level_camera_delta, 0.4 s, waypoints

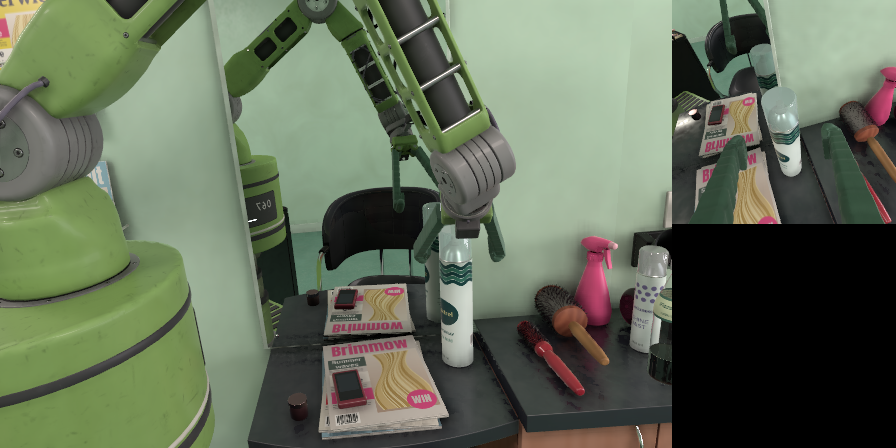R 197 310 796, 13 64 76, 98 0 -17, 110. Camera 567, -3 29 96, 100 10 0

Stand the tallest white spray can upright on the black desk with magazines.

done
